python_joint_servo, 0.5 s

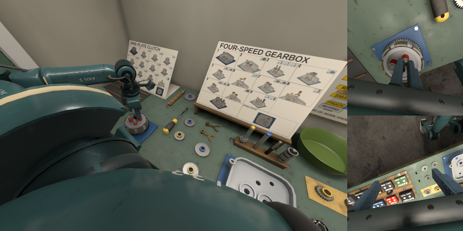R joints 120 -11 64 118 49 100 62, 190 -453 352, 0 0 -100, 0 100 0, 110. L joints 90 110 -96 131 -94 86 -7, 246 437 99, -1 0 -100, -48 -88 0, 10. Torso joints 403. Base. Head 44 46. Camera 87 56 487, 50 48 -72, 69 -72 0
right.servo_j([2.086, -0.195, 1.121, 2.061, 0.855, 1.753, 1.087])
right.gripper.move(0.110)
left.servo_j([1.570, 1.924, -1.670, 2.293, -1.638, 1.502, -0.126])
left.gripper.move(0.010)
torso.move(0.403)
base.move(0.000, 0.000, 0.000)
head.move(0.767, 0.806)

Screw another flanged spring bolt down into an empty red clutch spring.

right.servo_j([2.088, -0.194, 1.119, 2.056, 0.853, 1.756, 1.088])
left.servo_j([1.540, 1.919, -1.640, 2.296, -1.632, 1.493, -1.234])
left.gripper.move(0.000)
torso.move(0.401)
